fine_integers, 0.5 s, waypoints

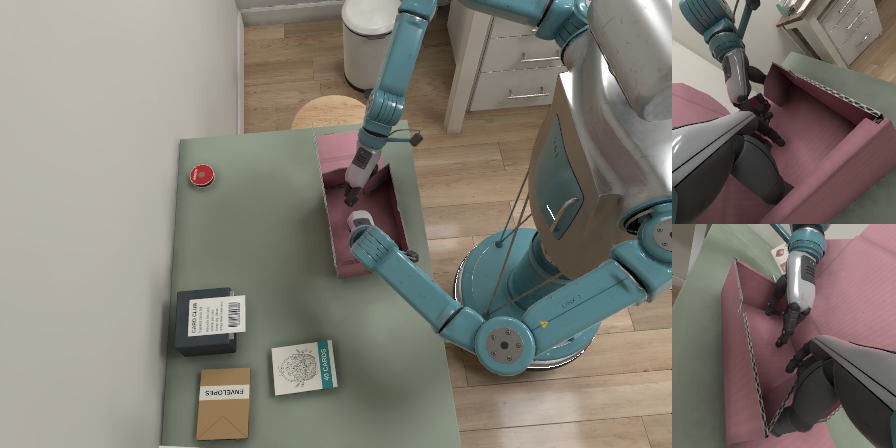R 541 -77 17, 1 4 -100, 65 76 4, 24, tips 16 20 107, 17 74 107, 6 43 75. L 562 47 17, 15 0 -99, -8 100 -1, 53, tips 14 0 124, 14 -90 125, 6 -45 63. Base. Camera 603 563 1143, 0 -45 -89, -100 8 -4
54130,-7687,1745,-10945,-29378,-702,2379,1640,1978,10660,1666,7370,10718,615,4345,7466,56183,4702,1662,-1149,29871,-49,5286,1387,45,12423,1436,-8983,12547,634,-4500,6347,0,0,0

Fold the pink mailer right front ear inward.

52342,-5533,915,-6603,-29887,-950,2360,1624,2101,10652,1663,7376,10773,618,4311,7392,56143,5051,76,-1125,29924,2,4506,1530,-574,12442,1547,-8798,12565,634,-4428,6598,-1,-42,6
